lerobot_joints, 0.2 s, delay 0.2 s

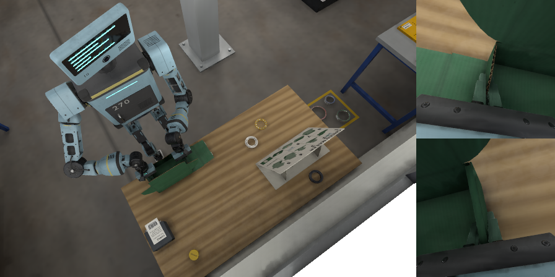R joints 54 36 -81 108 22 -76 78, 433 -147 24, 48 -1 -88, -2 -100 0, 10. L joints 20 9 -38 102 -10 -76 40, 459 88 29, 63 -1 -78, -2 -100 0, 2. Torso joints 514. Base. Camera 911 66 1435, -35 14 -93, 53 84 -7
{"right_j1.pos": 53.7, "right_j2.pos": 36.1, "right_j3.pos": -81.3, "right_j4.pos": 108.1, "right_j5.pos": 22.3, "right_j6.pos": -76.2, "right_j7.pos": 77.8, "right_grip.pos": 9, "left_j1.pos": 19.7, "left_j2.pos": 8.5, "left_j3.pos": -38.3, "left_j4.pos": 102.3, "left_j5.pos": -10.2, "left_j6.pos": -75.7, "left_j7.pos": 39.7, "left_grip.pos": 2, "t1.pos": 514.5, "forward.pos": 0.0, "left.pos": 0.0, "turn_left.pos": 0.0}

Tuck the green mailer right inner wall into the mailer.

{"right_j1.pos": 53.3, "right_j2.pos": 35.8, "right_j3.pos": -81.7, "right_j4.pos": 107.2, "right_j5.pos": 21.0, "right_j6.pos": -75.4, "right_j7.pos": 78.2, "right_grip.pos": 0, "left_j1.pos": 19.9, "left_j2.pos": 8.5, "left_j3.pos": -38.3, "left_j4.pos": 102.1, "left_j5.pos": -10.2, "left_j6.pos": -75.6, "left_j7.pos": 39.7, "left_grip.pos": 42, "t1.pos": 513.9, "forward.pos": 0.0, "left.pos": 0.0, "turn_left.pos": 0.0}
